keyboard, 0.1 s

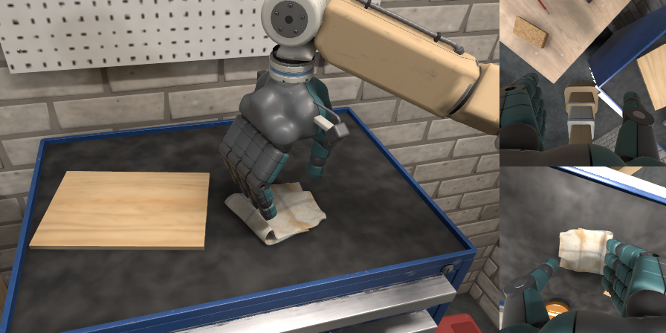R 71 422 525, 3 100 2, -87 4 -50, 91, tips 0 -63 181, 43 55 184, 14 55 184, -14 55 184, -43 55 184. L -354 323 237, 0 100 0, 50 0 87, 156, tips 0 97 180, 43 -93 183, 14 -93 183, -14 -93 183, -43 -93 183. Camera 1456, 2 61 79, 100 -4 0

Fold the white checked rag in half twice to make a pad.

R> a9 s6 q1 x21 thumb 0 4 0 index 0 -3 0 middle 0 -3 0 ring 0 -3 0 little 0 -3 0
